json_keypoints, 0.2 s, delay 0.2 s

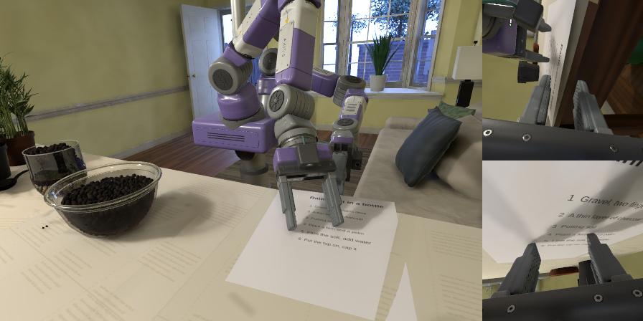R 412 -563 949, 40 -59 -70, 83 56 0, 62. L 409 -388 936, 12 -97 -22, -3 21 -98, 32. Camera 517 -946 1201, -49 80 -35, 86 50 -6
{"right": {"points": [363.8, -491.5, 1032.8, 377.8, -585.8, 949.1, 446.0, -539.8, 949.1]}, "left": {"points": [394.5, -272.1, 961.9, 407.8, -382.8, 910.5, 409.4, -394.0, 961.4]}}

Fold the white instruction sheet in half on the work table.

{"right": {"points": [362.1, -474.2, 1058.1, 374.0, -567.3, 972.7, 442.9, -522.5, 973.0]}, "left": {"points": [396.1, -272.6, 960.0, 409.7, -383.8, 909.8, 410.7, -394.5, 960.8]}}
